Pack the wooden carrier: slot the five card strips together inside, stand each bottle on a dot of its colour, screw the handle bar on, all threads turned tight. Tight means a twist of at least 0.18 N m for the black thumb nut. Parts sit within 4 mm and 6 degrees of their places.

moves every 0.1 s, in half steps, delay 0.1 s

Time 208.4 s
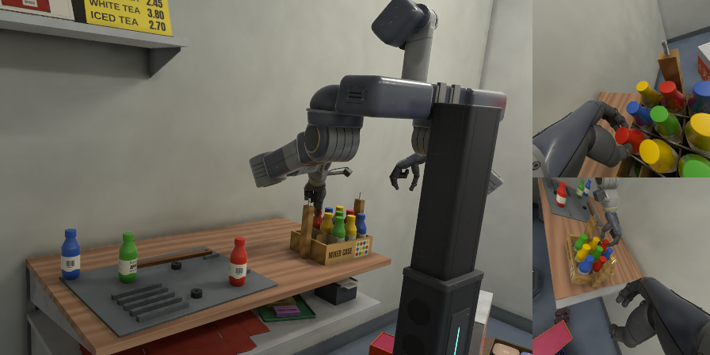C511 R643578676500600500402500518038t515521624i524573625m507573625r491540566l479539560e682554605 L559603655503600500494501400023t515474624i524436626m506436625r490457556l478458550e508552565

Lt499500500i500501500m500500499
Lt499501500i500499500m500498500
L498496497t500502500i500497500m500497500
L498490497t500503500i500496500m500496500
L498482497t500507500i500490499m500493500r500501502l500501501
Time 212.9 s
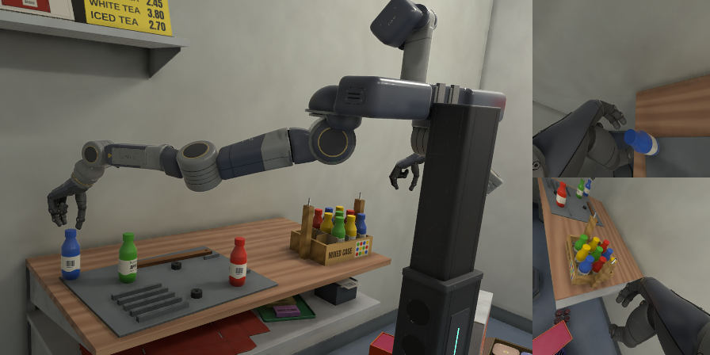C511 R643577676500600500402500518038t515521624i524573625m507573625r491540566l479539560e682555605 L375597549500600500594500466041t515482625i524425626m506426625r490460566l479461559e469542504

hold
hold
hold
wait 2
L504500499
hold
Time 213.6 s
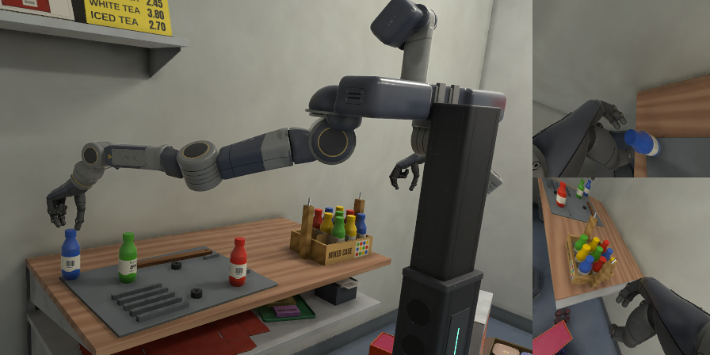C511 R643577676500600500402500518038t515521624i524573625m507573625r491540566l479539560e682555605 L375597549500600500594500466041t515482625i524425626m506426625r490460566l479461559e469542504

hold
hold
L503512500t500494500i500506500m500505500
L504524502
L506530501t500494500i500506500m500505500
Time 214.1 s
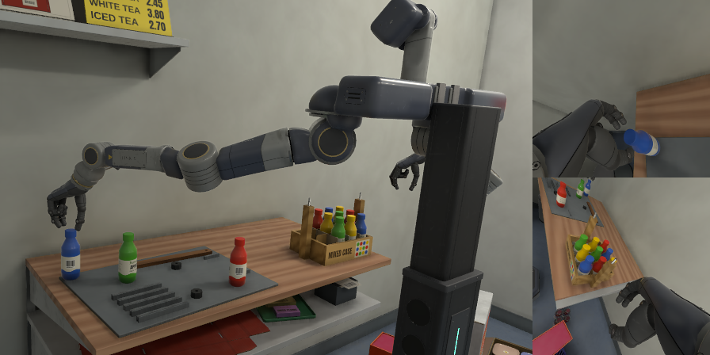C511 R643577676500600500402500518038t515521624i524573625m507573625r491540566l479539560e682555605 L375599549500600500594500466035t515479625i524428626m506428625r490460566l479461559e470543505

L503526500t500495500i500506500m500505500
L502518499t500495500i500506500m500505500
Lt500495500i500504500m500505500
Lt500499499m501500500
Lt501493498i499505499m500502499r500500499
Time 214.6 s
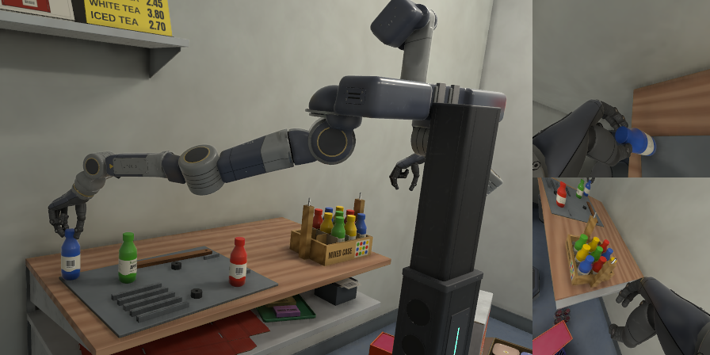C511 R643577676500600500402500518038t515521624i524573625m507573625r491540566l479539560e682554605 L376604550500600500594500466025t515474625i525434626m506434625r490460566l479461559e470545506

Lt501488497i498507498m500504498r500500497l501499498
Lt502484496i498509497m499506498
Lr500500497l501500497
Lr500500497l500500498
L500498497m500505498r500500497l500500498
